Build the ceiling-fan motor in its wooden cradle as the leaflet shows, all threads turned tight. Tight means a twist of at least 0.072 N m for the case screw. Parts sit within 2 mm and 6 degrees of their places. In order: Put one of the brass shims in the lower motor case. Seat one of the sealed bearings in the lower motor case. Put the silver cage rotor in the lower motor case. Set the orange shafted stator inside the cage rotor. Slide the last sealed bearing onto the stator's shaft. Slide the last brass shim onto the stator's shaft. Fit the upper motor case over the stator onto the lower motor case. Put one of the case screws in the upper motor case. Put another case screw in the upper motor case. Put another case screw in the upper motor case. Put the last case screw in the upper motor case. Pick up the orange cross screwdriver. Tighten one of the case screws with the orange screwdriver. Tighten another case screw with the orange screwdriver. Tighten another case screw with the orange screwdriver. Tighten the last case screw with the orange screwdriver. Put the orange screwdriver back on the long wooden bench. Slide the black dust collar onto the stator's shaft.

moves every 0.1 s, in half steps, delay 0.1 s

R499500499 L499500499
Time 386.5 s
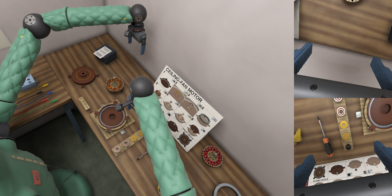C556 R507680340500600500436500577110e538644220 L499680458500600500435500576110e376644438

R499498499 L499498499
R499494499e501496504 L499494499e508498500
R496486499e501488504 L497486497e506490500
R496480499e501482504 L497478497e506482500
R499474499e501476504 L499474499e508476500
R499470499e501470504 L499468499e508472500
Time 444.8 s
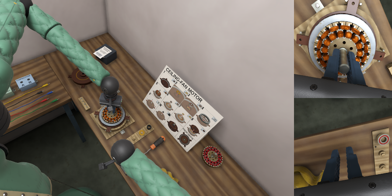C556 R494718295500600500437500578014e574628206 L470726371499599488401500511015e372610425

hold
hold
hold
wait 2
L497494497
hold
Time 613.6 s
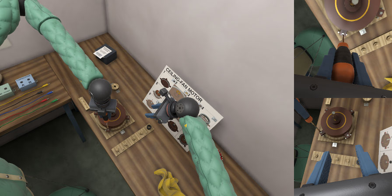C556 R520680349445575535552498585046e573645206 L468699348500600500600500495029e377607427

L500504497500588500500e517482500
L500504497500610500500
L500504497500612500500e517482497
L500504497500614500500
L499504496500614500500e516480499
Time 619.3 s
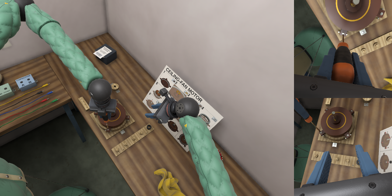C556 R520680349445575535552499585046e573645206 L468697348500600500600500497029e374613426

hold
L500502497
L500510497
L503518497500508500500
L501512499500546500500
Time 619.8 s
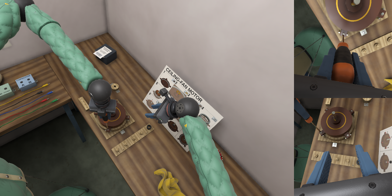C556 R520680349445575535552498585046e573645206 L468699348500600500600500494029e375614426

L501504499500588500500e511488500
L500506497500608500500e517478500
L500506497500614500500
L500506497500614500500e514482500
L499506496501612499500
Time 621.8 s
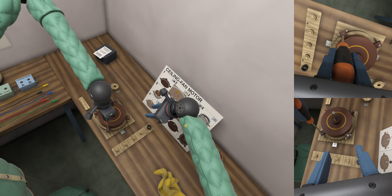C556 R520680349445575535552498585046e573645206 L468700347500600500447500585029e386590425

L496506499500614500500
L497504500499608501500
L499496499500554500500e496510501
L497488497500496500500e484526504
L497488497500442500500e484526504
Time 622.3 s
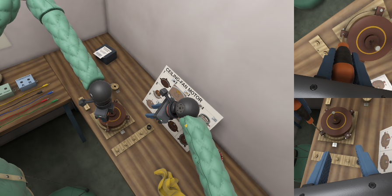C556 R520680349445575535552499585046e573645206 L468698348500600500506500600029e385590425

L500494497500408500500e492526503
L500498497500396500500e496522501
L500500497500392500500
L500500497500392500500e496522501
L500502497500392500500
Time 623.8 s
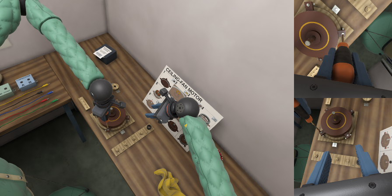C556 R520680349445575535552499585046e573646206 L468698348500600500480500402029e377607427

L499500499500394500500e499516499
L499500499500392500500
L499500499500390500500
L496500499500390500500e492520500
L497500500500388500500
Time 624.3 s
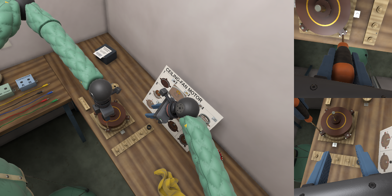C556 R520680349445575535552499585046e573645206 L468698348500600500573500432029e375612426

L499500499500392500500e500518497
L499502496500396500500
L499500496500428500500
hold
L499500499500494500500
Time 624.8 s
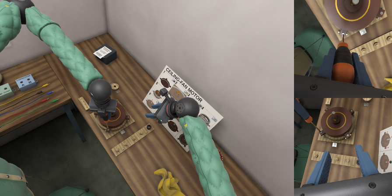C556 R520680349445575535552498585046e573646206 L468698348500600500600500498029e374616426

hold
hold
L500508497e510498499
L500516497500508500500
L500514497500548500500
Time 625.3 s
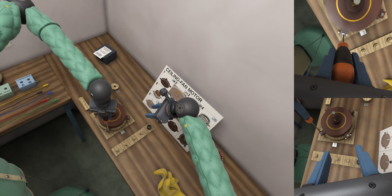C556 R520680349445575535552498585046e573645206 L468699348500600500600500496029e374616426

L499506499500588500500e507488501
L500504497500608500500
L500504497500614500500e513480501
L500504497500614500500
L500504497500614500500e513478501
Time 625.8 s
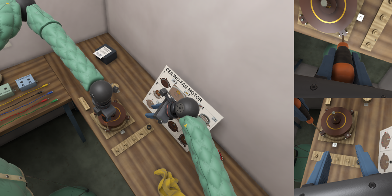C556 R520680349445575535552499585046e573646206 L468700348499600500555500416029e377612426

L499504496500612500500
L499504496499612499500e511478500
L497504497499612499500
L499504496500612500500e510484501
L499504496500612500500e514484500
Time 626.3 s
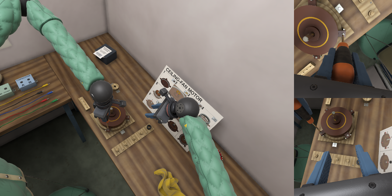C556 R520680349445575535552499585046e573645206 L468700348500600500455500411029e379606426

Re499504504 L499504496500614500500e513478499
L497504497499612499500
L497504497500612500500e513480499
L497504497500612500500
L497504497500612500500e514478497
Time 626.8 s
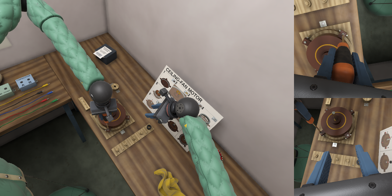C556 R520679349445575535552498585046e573645206 L468700348500600500400500496029e382600426

L497504497500612500500
L497504497500614500500e516478496
L497504497500612500500
L497504497500612500500e514478497
L499504499500610500500
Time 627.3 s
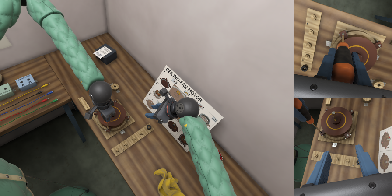C556 R520679349445575535552498585046e573646206 L468700348500600500457500590029e384593425

L499504499500612500500e516476496
L499504499500604500500
L499496499
L499486499500494500500
L497486497500440500500e493504501
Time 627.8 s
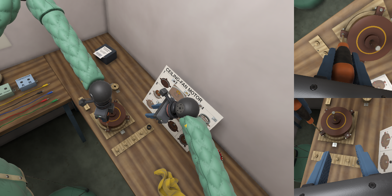C556 R520680349445575535552499585046e573646206 L468699348500600500506500600029e386589425

L497494497500408500500e497514500
L500500497500394500500
L500500497500392500500e496526501
L500500497500392500500
L500500497501392499500e494520503
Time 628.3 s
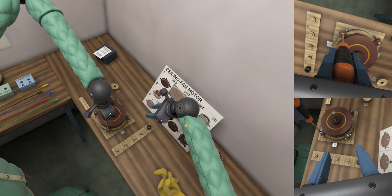C556 R520680349445575535552498585046e573646206 L468698347500600500422500563029e383594426

L499500499500390500500
L500500497500392500500e496522501
L501500499500390500500
L501500499501390499500e494516503
L499502499501392499500
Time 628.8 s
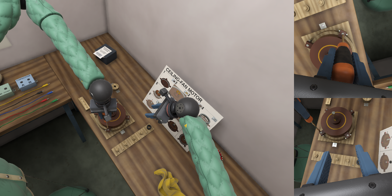C556 R520680349445575535552499585046e573646206 L468698348500600500406500465029e381599426

L500500497500394500500e497522500
L499500499500390500500
L499500499500392500500e493520501
L499502499500392500500
L500500500501390499500e493518501
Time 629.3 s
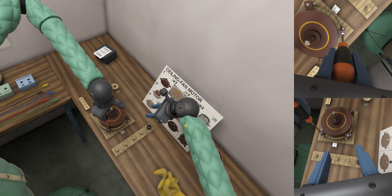C556 R520679349445575535552498585046e573646206 L469698348500600500480500402029e379605426

L497500500500390500500
L499498499500392500500e493514501
L497500497500392500500
L497500497500392500500e496518499
L499502499500390500500
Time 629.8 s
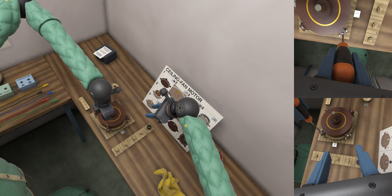C556 R520680349445575535552499585046e573646206 L468698348500600499574500432029e376610427

L499500499500392500500e496520499
L497500497500396500500
L497500497501426501500
L499500499501472501500
hold
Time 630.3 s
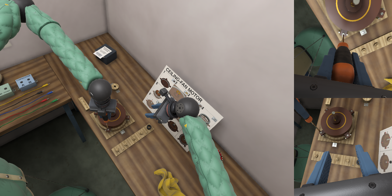C556 R520680349445575535552498585046e573646206 L468698348500600500600500499029e374614426

L500500497
hold
L500508497
L501518496500502500500e507504501
L501516496500536500500e510498501
L500506497500582500500e508484503
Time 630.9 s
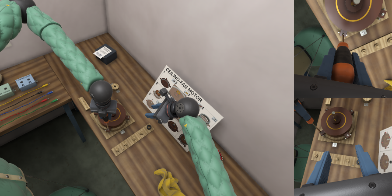C556 R520680349445575535552498585046e573646206 L468700348499600500599501488029e376614426

L500504497499606499500
L500504497499614499500e511478500
L500504497500614497500
L500504497500616497500e508482500
L500504497500616497500
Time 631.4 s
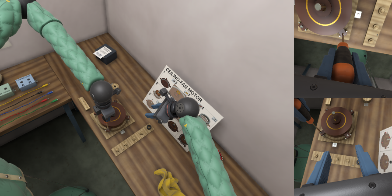C556 R520680349445575535552499585046e573646206 L468700348499600500540500408029e378608426

L501504496499612499500e516480499
L501504496499612499500
L499504496500612497500e510482499
L499504496500612497500
Re500500503 L499504496499612499500e513480499
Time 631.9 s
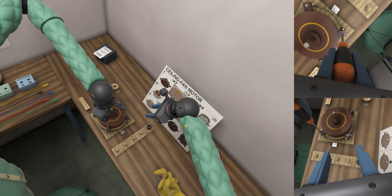C556 R520679349445575535552498585046e573645206 L468700348499600501440500420029e381603426

L500504497499610499500
L499504496499612499500e510478499
L499504496499614499500
L499504496499612499500e511482497
L499504496499614499500
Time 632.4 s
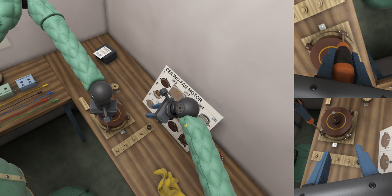C556 R520680349445575535552498585046e573645206 L468700347499600501401499513029e384596426

L497504497499612499500e513476496
L499504499499614499500
L499504499499614499500
L499504499499614499500e514480494
L500504497500612500500
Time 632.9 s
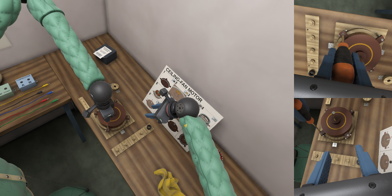C556 R520680349445575535552499585046e573645206 L468700348500600500463500593029e387590425

L500504497500610500500
L500498497499568499500e497504500
L497488497499506499500e477526506
L497486497500452497500
L497492497500414497500
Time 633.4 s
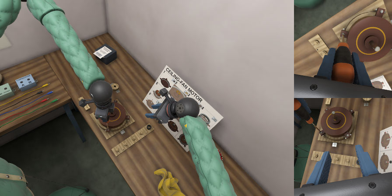C556 R520680349445575535552498585046e573645206 L468698347500600500496500600029e385591425

L500498497500398500500e494522503
L501500496500396500500
L500500497500396500500e496522501
L499502499500394500500
L500500500500394500500e496518501
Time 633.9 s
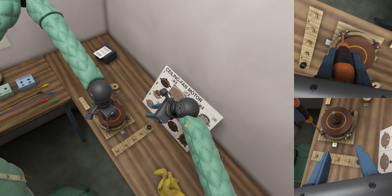C556 R520680349445575535552499585046e573645206 L468698347500600500415500553029e382597426

L500500497500396500500
L500500497500396500500e496518501
L500500497500394500500
L500500497500396500500e497520500
L499500499501396499500
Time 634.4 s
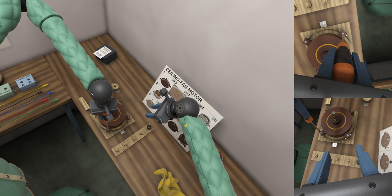C556 R520680349445575535552499585046e573645206 L469698347499600500409499458029e380602426

L499500499501396499500e494520500
L500500500500396500500
L500500500500394500500e493518501
L499502499500396500500
L500500497500426500500
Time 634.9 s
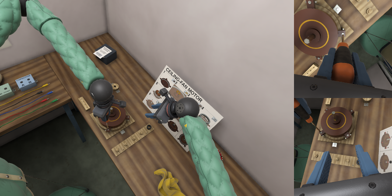C556 R520680349445575535552498585046e573645206 L469698348500600500485500401029e378608426

L500500497500470500500
hold
hold
L497502500
L496506501
L496510501
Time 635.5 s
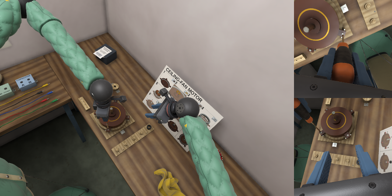C556 R520680349445575535552498585046e573645206 L468699348500600500498500400029e377609426

L499514499500506500500e510500499
L500510497500546500500e511492500
L500504497501588499500e511484500
L497504497501608499500
L497504497501614499500e514480500
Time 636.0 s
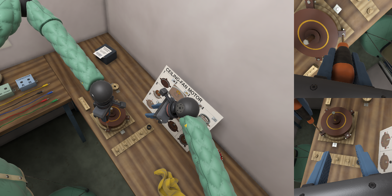C556 R520680349445575535552498585046e573645206 L468700348500600500447500415029e379606426

L499504499500614500500
L500504497501612501500e517478500
L497504497500614500500
L497504497500614500500e513480499
L497504497501614499500
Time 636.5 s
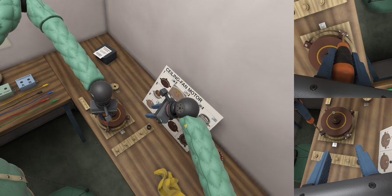C556 R520680349445575535552498585046e573646206 L468700348500600500400500505029e381600426

L497504497501614499500e517474497
L499504499500614500500
L499504499501612501500
L496504499500612500500e511480497
L497504500500608500500
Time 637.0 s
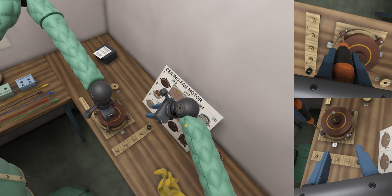C556 R520680349445575535552499585046e573645206 L468700348500600499465501594029e384594426

L497504500500596500500e516478496
L499504499503556500500
L497504497503518500500
hold
hold
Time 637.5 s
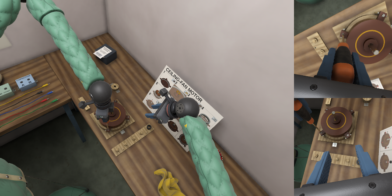C556 R520680349445575535552499585046e573645206 L468700348500600500500500600029e385590425

L499504499500522500500
L499504499500542500500
L499504499500530500500
hold
L499504499500502500500
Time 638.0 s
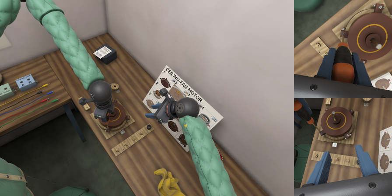C556 R520680349445575535552498585046e573645206 L468700348500600500519500598029e386590425

hold
hold
R483500508 L499488499501488499500
R463500520 L499472499500476500500
R438500534 L499458501497470500500
R424500542500500500503 L500458503496466499500e477482500
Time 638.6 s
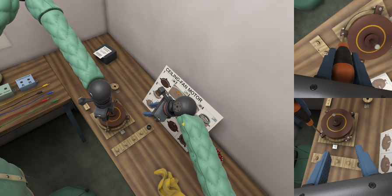C556 R515680353445575535552498585046e572646212 L468696348500600499509501600029e383588425

R415502548 L506470508490442496500e463498503
R422502547 L510488513483416494500e449518506
R436500538 L511496517482402493500e443528506
R455498525 L513494518482398493500e446526503
R476500510 L514494517480396494500e446528503
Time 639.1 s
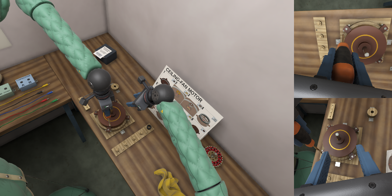C556 R495680365445576535552499585049e569648228 L471690352510599489435515575029e369591426

L514494517479396493500e449528500
L514494517476396496500e452526500
L513494518470398499500e453524498
L513494518467400501500e456526498
L513494518463400503500e458524497
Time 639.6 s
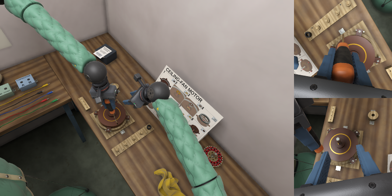C556 R494680366445575535552499585049e568648229 L474689358525595483403525495029e355598426

L514494520459400504500e459526496
L513492518458406506500e462520496
L514492517452406508500e467516496
L514492517449408511500e470518496
L511494517445408515500e470518496
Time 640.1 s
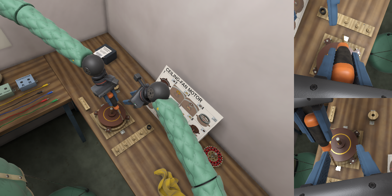C556 R494680366445575535552499585049e568648229 L478687363539588474448498415029e345603424

L511492517442412515500e475514494
L513492516441414517500
L513492518438414520500
L513492518439418518500
L513492518441420517500e482504496
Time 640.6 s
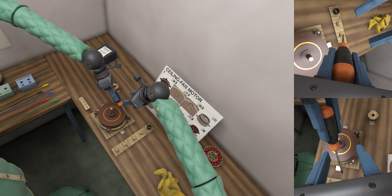C556 R494680366445575535552499585049e568648229 L482685369551578464527445421029e337607423

L510494516452434514500
L507494510466454511500
L503496503483476506500
hold
hold
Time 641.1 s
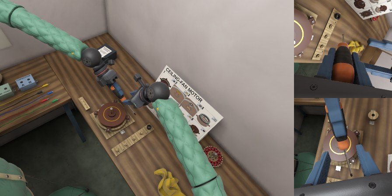C556 R494680366445575535552499585049e568648229 L484684373560572464561430462029e334607422

L500500497500500500500
hold
R501500496
L500500494
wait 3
R490512501
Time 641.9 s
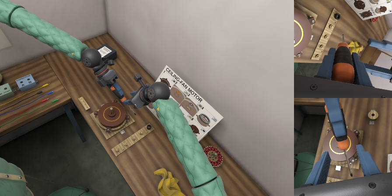C556 R494680366445575535552499585049e568648229 L484684372560572464561430463029e334608422

R480524508503498500496
R472532514
R470534515503498500495
R472532514
R477526511
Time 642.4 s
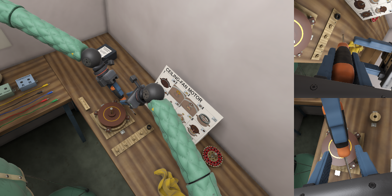C556 R488687369444575536551497586044e565653234 L484684373560572464561430463029e334608422

R487516504501500501500
hold
hold
R500500497500500500460
R500500497500500500460
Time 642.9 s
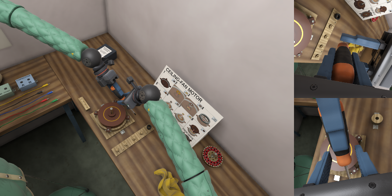C556 R486690371443574536551497586044e564655235 L484684372560572464561430462029e334608422

R500500497500500500460
R500500497501500499473
hold
R499500496500500500500
hold
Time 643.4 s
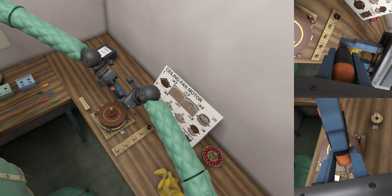C556 R486690371444574536551497586026e564655235 L484684372560571464561430462029e334608422

R500500497
hold
hold
hold
L500500497500500500521
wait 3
